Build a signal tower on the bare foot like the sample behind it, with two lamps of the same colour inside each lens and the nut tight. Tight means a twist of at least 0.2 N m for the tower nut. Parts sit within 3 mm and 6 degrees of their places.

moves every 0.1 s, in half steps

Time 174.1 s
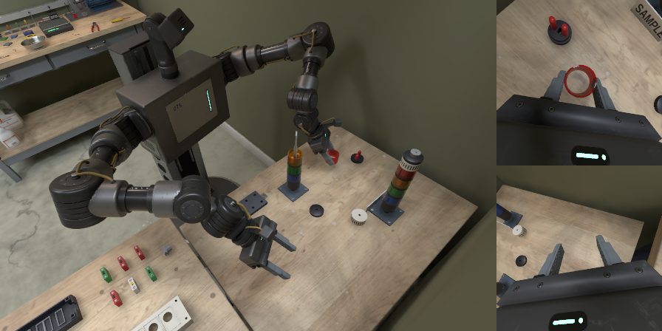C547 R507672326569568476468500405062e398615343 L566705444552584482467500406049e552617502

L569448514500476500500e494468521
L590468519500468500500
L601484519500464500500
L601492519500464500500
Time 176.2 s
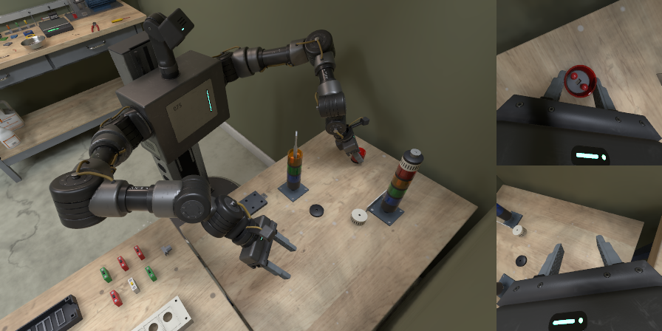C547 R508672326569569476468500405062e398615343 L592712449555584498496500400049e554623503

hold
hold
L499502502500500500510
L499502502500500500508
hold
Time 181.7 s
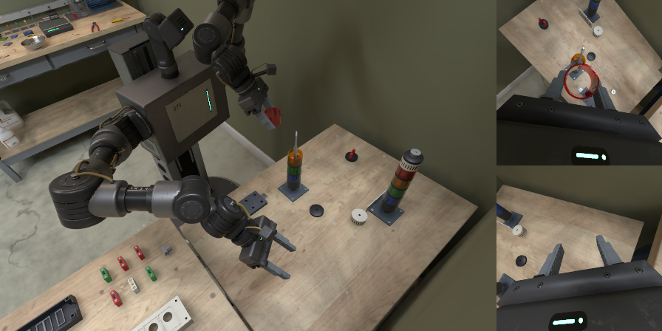C547 R507672326569568476468500405062e398615343 L506638421553584485472500404049e489564489

hold
hold
L510520515500502500500
L524544530
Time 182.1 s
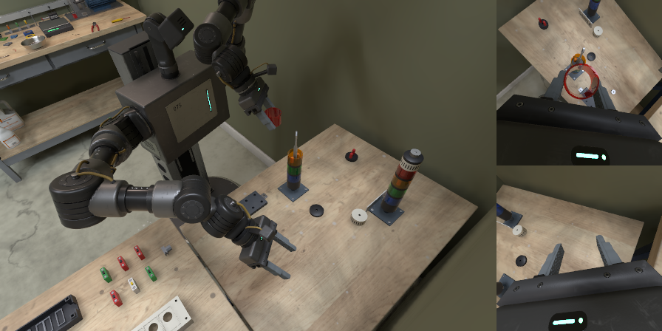C547 R507672326569568476468500405062e398615343 L506639422553584484471500404049e490564490

L540568549
L547582558499502502500
L551590561500504500500e574524518
L554590558500504500500e569528512
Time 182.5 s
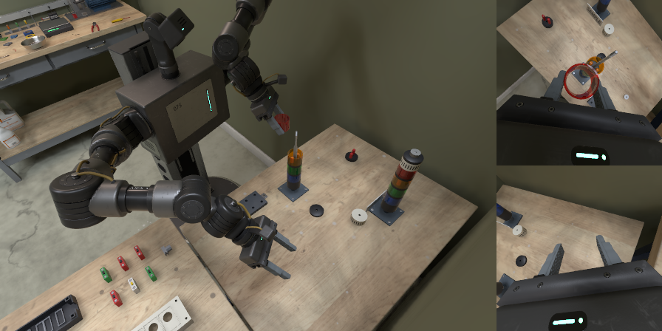C547 R508672326569569476468500405062e398615343 L515655432552584483469500405049e504568493

L558592551500504500500e570536504
L561592541
L566596530500504500500
L572594519
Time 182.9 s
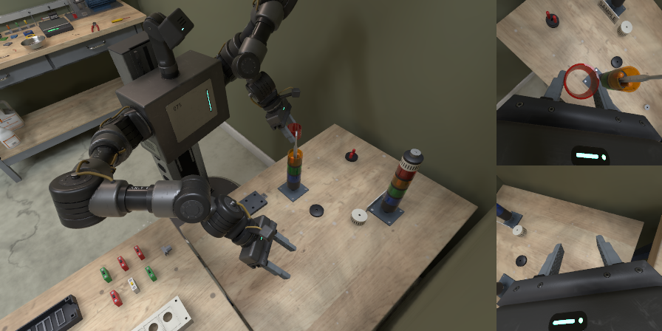C547 R507672326569568476468500405062e398615343 L527673441551584482467500406049e518576492

L575592506500504500500
L576590496
L578590490500502500500e564578490
L575590487501504498500e566588495
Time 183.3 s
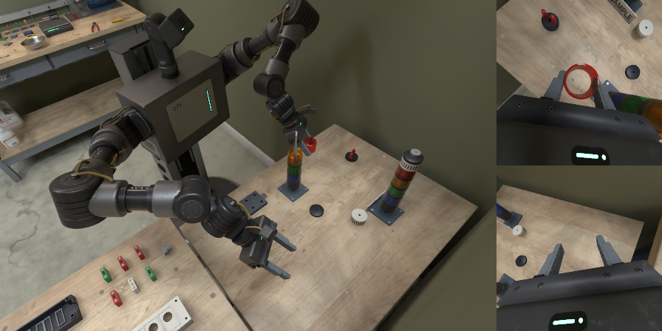C547 R508672326569568476468500405062e398615343 L542692441551584481465500406049e533592490

L564588488e567598499
L548592491e557598496
L531582495e536576490
L513566498e524564488
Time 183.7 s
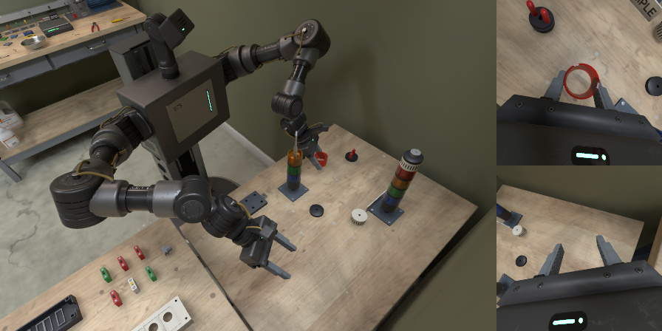C547 R508672326569569476468500405062e398615343 L553709439551584481464500407049e543610489

L501540498e520548496
L498524499e515534500
L501510498e510520503
L500506500e504508501
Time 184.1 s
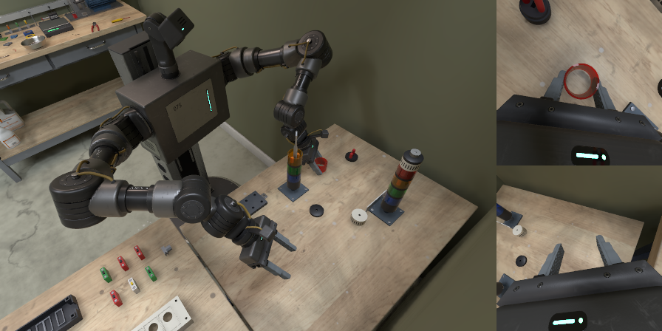C547 R508672326569568476468500405062e398615343 L553715439551584480464500407049e546618488

hold
L500500500500500500500
hold
hold
L500502500500500500513
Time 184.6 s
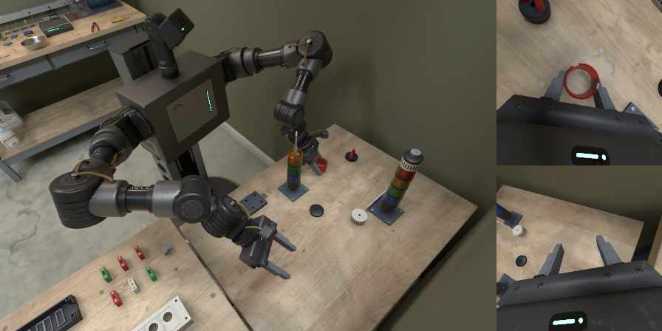C547 R508672326569569476468500405062e398615343 L553715439551584480464500407049e546618488

hold
hold
hold
hold
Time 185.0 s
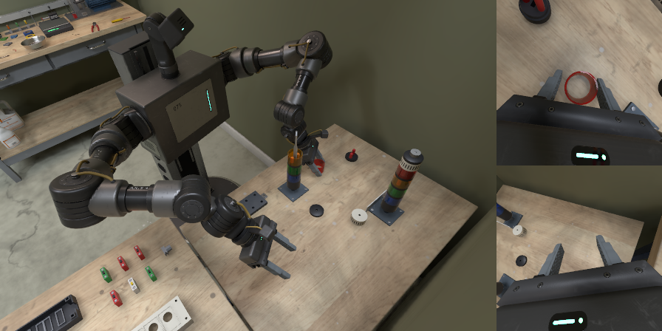C547 R507672326569568476468500405062e398615343 L553715439551584480464500407062e546618488

hold
L501474498500500500504
L504446501
L519426506499498498500
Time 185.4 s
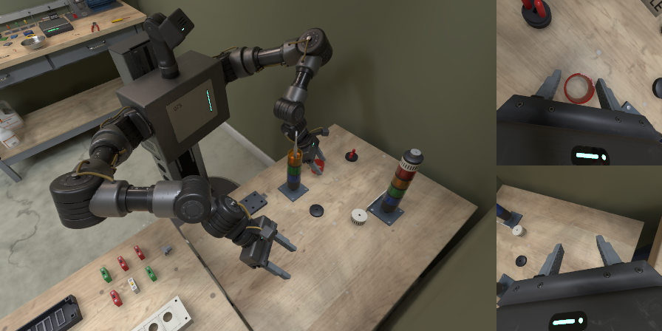C547 R508672326569569476468500405062e398615343 L553711438551584480464500407066e546614490

L541434516498494493500
L575462529494488486500
L603494539494484479500e520508539
L618514545494482477500e525526537
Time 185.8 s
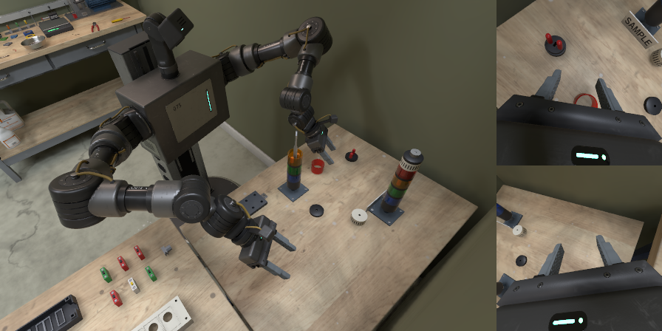C547 R507672326569568476468500405062e398615343 L566703443559579481470500405066e548611498

L617514543494484477500e525530537
L597510537496486480500e522530532
L573506530496490484500e518530524
L541504516e512522516
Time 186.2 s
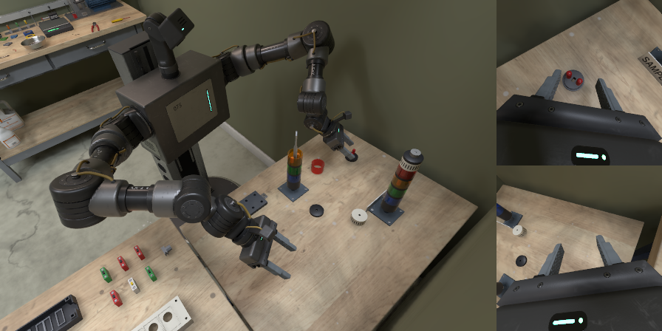C547 R508672326569568476468500405062e398615343 L586705451570570485480500402066e552616505

L515502505499498496500e506512508
hold
L498498499
hold
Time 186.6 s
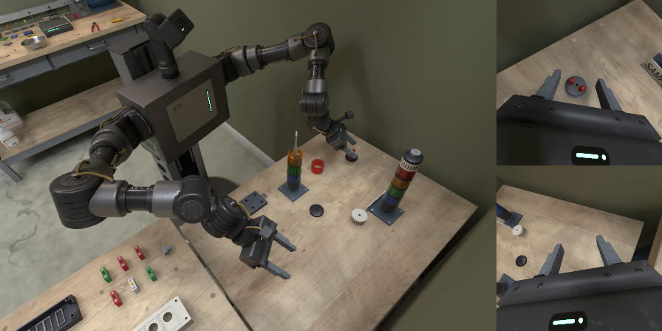C547 R508672326569569476468500405062e398615343 L588705451572568486480500402066e553618505

L500510500
L500530500
L500544500
L500544500e513546500
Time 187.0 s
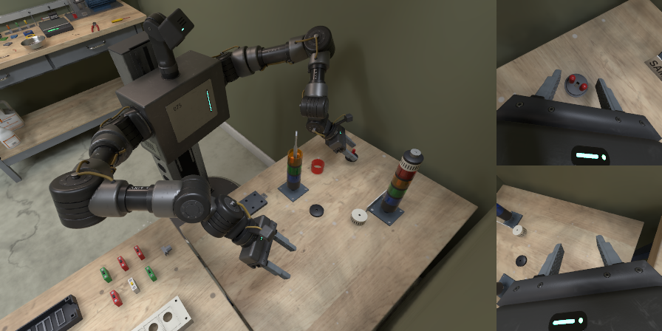C547 R508672326569568476468500405062e398615343 L588710451572568486480500402066e554621504

L500532500e513542506
L499518502
hold
hold
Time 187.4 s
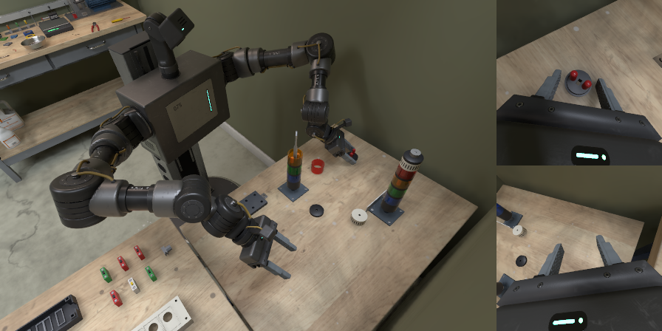C547 R508672326569569476468500405062e398615343 L588714452572568486480500402066e555627505

hold
L500500500500500500478
hold
hold
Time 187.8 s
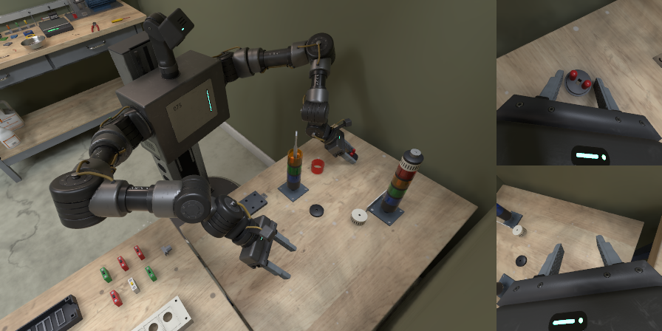C547 R508672326569569476468500405062e398615343 L588714451572568486480500402051e555627505

hold
hold
hold
L498472499500500500493
L498444499500500500504
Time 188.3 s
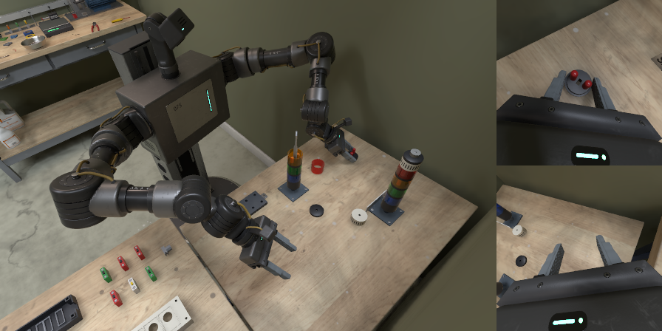C547 R508672326569569476468500405062e398615343 L588711451572568486480500402049e555626505

L492414498498502499500
L487404496
L479394494500506500500e476422518
L470392489502508501500e464404510
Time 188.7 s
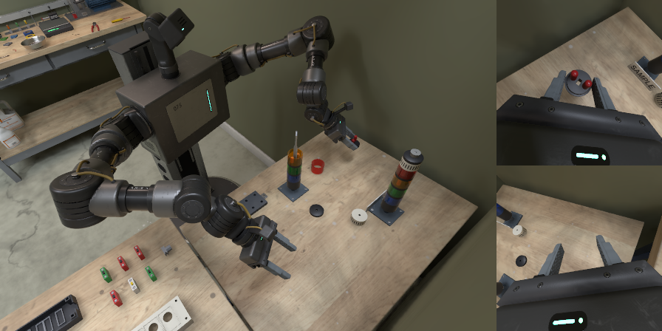C547 R508672326569569476468500405062e398615343 L585692450571568483477500403049e553614509

L463390485500510500500e457402510
L455390483500510500500e450404508
L449392481500510500500e443406508
L443396481500510500500e441414508
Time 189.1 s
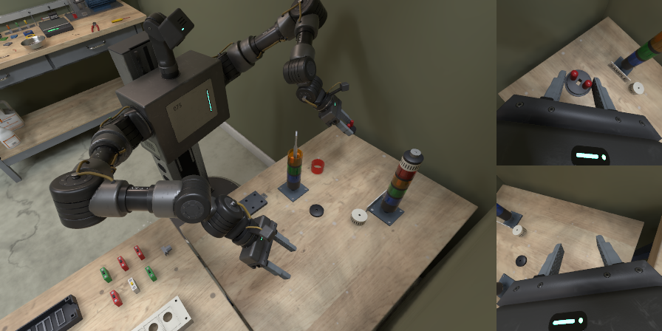C547 R508672326569569476468500405062e398615343 L575671447570568478471500404049e543594511

L436402477500510500500e434416503
L428406475500510500500e427418501
L421412472502510501500e426426495
L415420471502508501500e431440492
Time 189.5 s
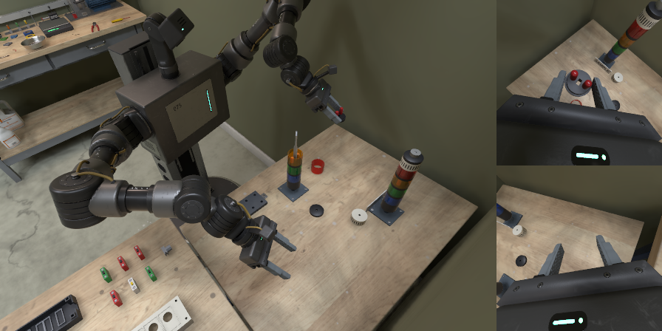C547 R508672326569569476468500405062e398615343 L561653442568568474464500407049e529579511

L407430468500508500500e431446486
L403442467500508500500e428450481
L398450464500508500500e409444477
L392458462499508502500e404450473
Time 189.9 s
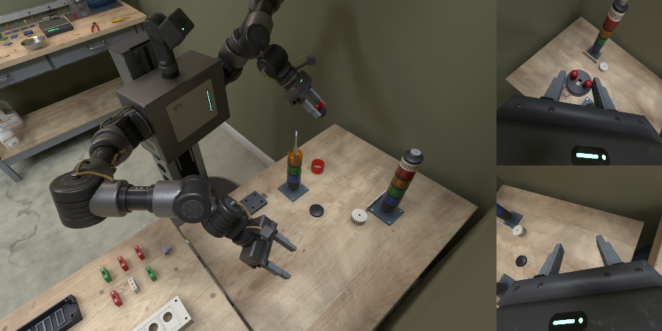C547 R508672326569569476468500405062e398615343 L542641435567568470460500409049e514568508

L389468461500506500500e407462468
L386478462500506500500e419474463
L390488463500506500500e421482458
L394494464e425486459
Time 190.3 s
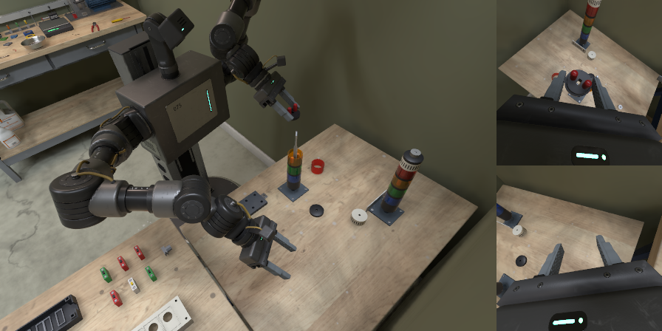C547 R508672326569569476468500405062e398615343 L519637428566568468456500410049e497562501

L411500469e436492462
L432504476499502502500e452496471
L464504487
hold
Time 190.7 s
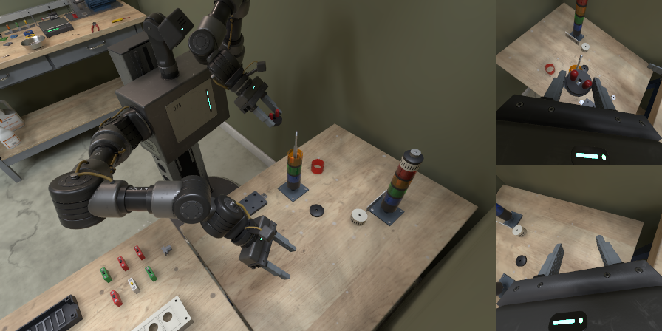C547 R507672326569568476468500405062e398615343 L507638424565568467455500411049e486561495

hold
hold
hold
L517500491
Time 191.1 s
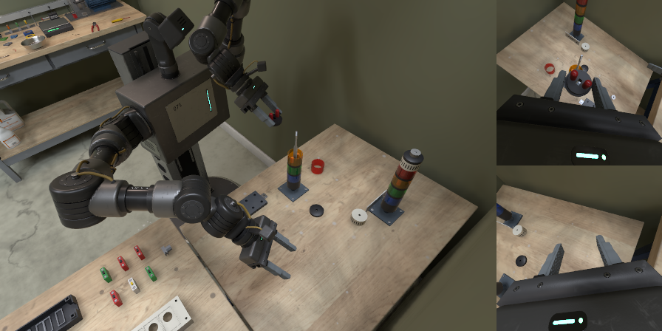C547 R507672326569568476468500405062e398615343 L508638424565568467455499411049e486561495

L539500480500502500500
L561502470
L568502466500502500500
L561504470501502498500
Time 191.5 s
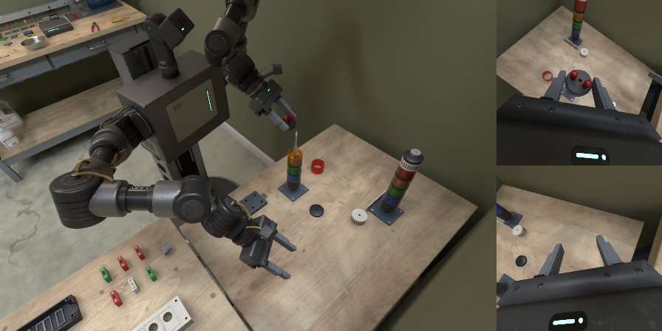C547 R508672326569569476468500405062e398615343 L519638418564569466454500411049e493563493

L547504476
L525508487498502499500
L509512497
L502516501
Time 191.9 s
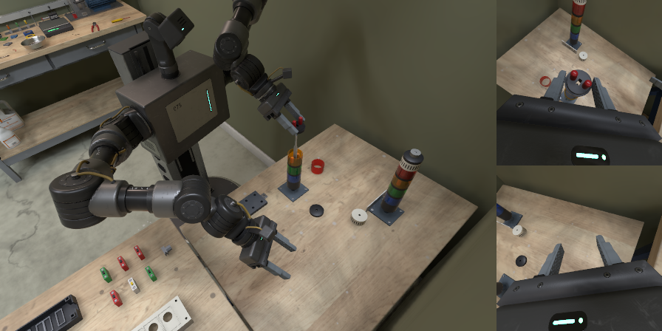C547 R508672326569569476468500405062e398615343 L524640416564568465453499412049e498566491

L499518502
hold
hold
L500500500
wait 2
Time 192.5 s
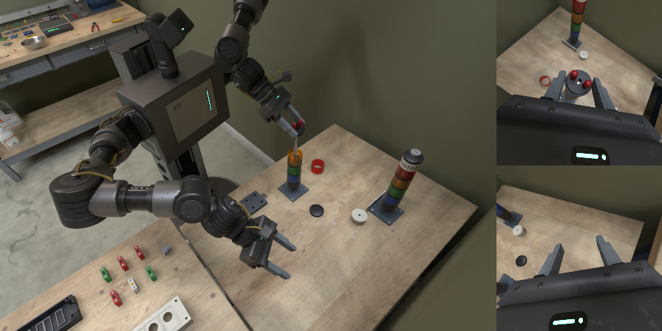C547 R508672326569568476468500405062e398615343 L524642416564568465453499412049e499567490

L500520500e497504491
L498540499
L500554500
L500556500
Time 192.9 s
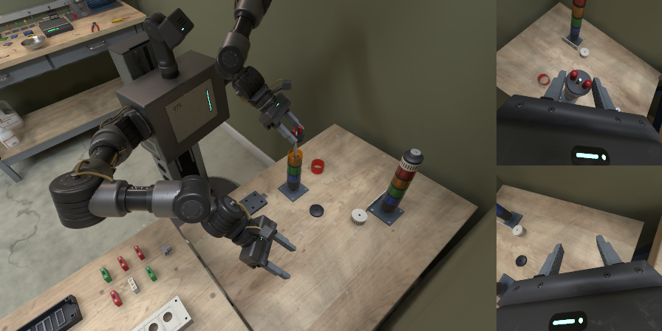C547 R508672326569568476468500405062e398615343 L524650416565568465453500412049e499569487

L499556502
L499556502
L499556502
L500556500e502524465
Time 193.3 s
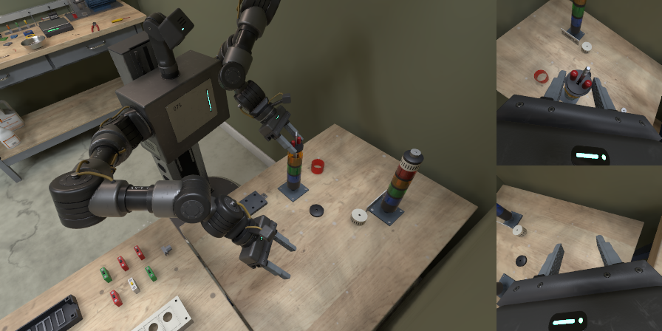C547 R508672326569569476468500405062e398615343 L524661416564568465453499412049e501573480

L500546500
L499532502
L499514502
hold
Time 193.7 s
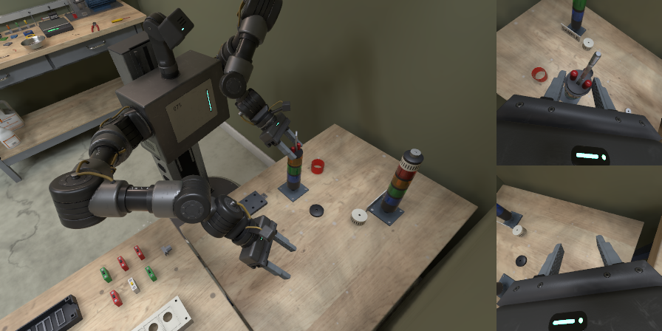C547 R508672326569568476468500405062e398615343 L524667416565568465453500412049e502576476

hold
L500502500500500500513
hold
hold
hold
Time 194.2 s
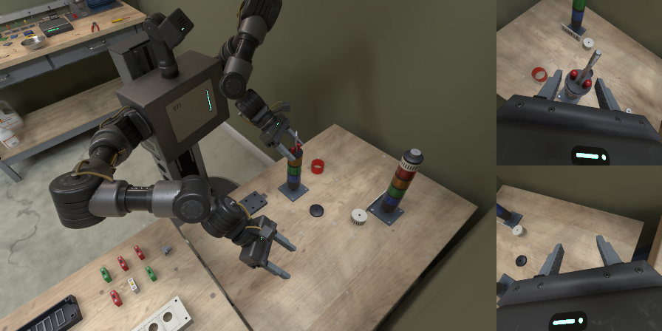C547 R507672326569568476468500405062e398615343 L524667416565568465453500412062e501577476

hold
hold
L481480509500500500504
L463460520
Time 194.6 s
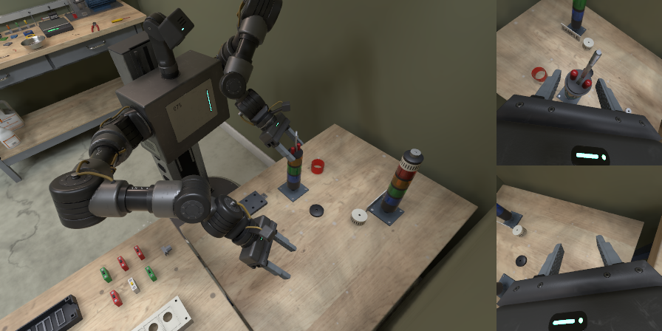C547 R508672326569569476468500405062e398615343 L523666416565568465453500412066e501576476

L449446533
L450450542501500502500
L481490557503502505500
L519540570506502508500e542500533
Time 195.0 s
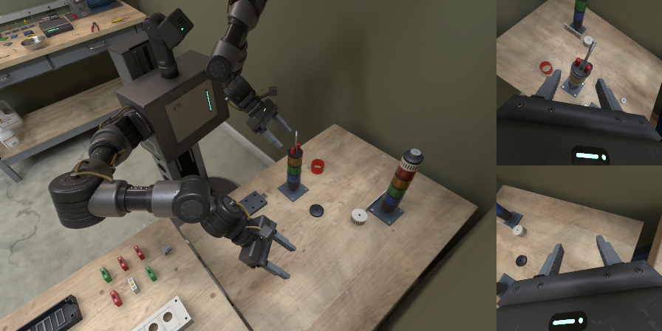C547 R507672326569568476468500405062e398615343 L514658424564569465453499412066e496569484

L550576571507502511500e573524520
L563586562507502512500e592540515
L569590550507502512500e605554512
L573590541507502512500e608566517
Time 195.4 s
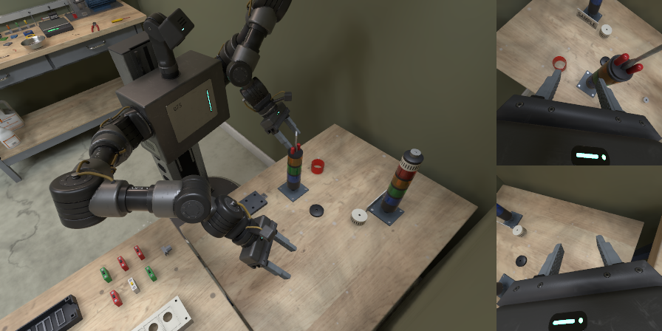C547 R508672326569568476468500405062e398615343 L526674436557575467451500413066e513576488

L579590528507504511500e612576523
L582590518507504511500e612586531
L584586504507504511500e613606540
L583582495505502510500e600606544
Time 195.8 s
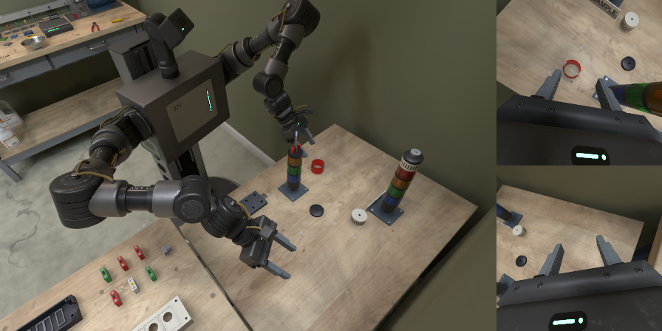C547 R508672326569568476468500405062e398615343 L542691440551581470449500414066e535593493

L571568492504502507500e577592537
L555550491503502505500e555574531
L528524491e532548518
L509508497
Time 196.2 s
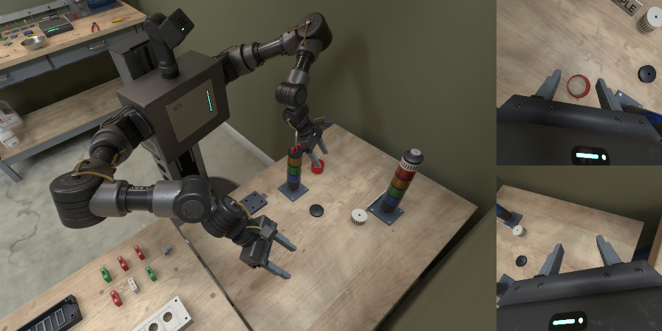C547 R508672326569569476468500405062e398615343 L553703439547584472448500415066e547608499

L501498498500500500500
hold
hold
hold
L491514502
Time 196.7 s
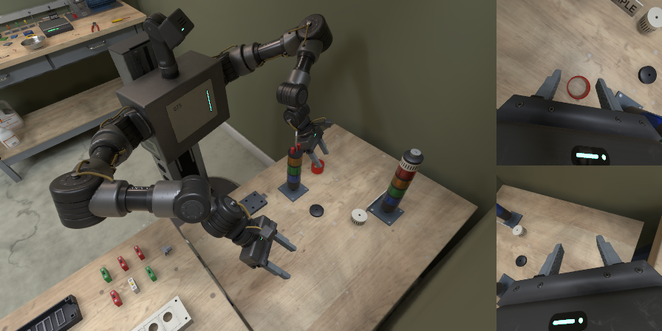C547 R508672326569569476468500405062e398615343 L553702438547584472448500415066e548609500

L483530501
L482544503
L489548501
L494544500
